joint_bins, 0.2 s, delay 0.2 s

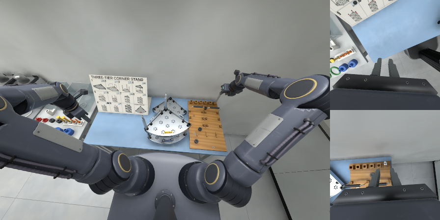R joints 19 37 3 83 -21 32 -7, 609 -372 192, 42 1 -91, 1 -100 0, 28. L joints 30 7 -12 107 -17 53 -64, 309 475 231, 0 0 -100, -50 -86 0, 20. Torso joints 523. Base. Camera 43 6 784, 55 4 -84, 8 -100 0

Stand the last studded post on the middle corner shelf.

128 129 127 128 128 127 129 65 128 128 128 128 128 128 128 45 128 128 128 128
